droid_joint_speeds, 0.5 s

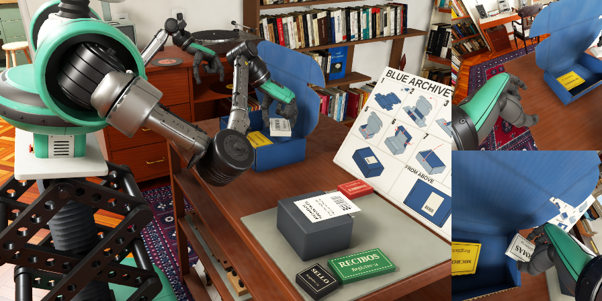R joints 58 24 -48 108 15 -112 71, 547 -109 860, -1 -1 -100, 88 -47 -1, 32, tips 16 16 124, 16 79 126, 6 45 63, -10 43 56, -22 42 50. L joints 26 28 16 114 60 -96 11, 501 273 891, -8 -46 -88, -99 15 1, 44, tips 15 -6 124, 15 -87 126, 6 -43 74, -10 -40 66, -21 -39 60. Torso joints 182. Base. Camera -4 -962 1298, 37 81 -46, 91 -42 -2

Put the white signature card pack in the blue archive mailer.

[0.18, -0.36, -0.30, -0.30, 0.10, 0.36, -0.26, 0.83, 0.000, 0.000, 0.000, 0.000, 0.000, 0.000, 0.000, 0.000, 0.000, 0.000, 0.000, 0.000, 0.000, 0.000, 0.000, 0.00, 0.00, 0.00, 0.00, 0.00, 0.00, 0.00, 0.55, 0.000, 0.000, 0.000, 0.000, 0.000, 0.000, 0.000, 0.000, 0.000, 0.000, 0.000, 0.000, 0.000, 0.000, 0.000, 0.000, 0.000, 0.000, 0.000]
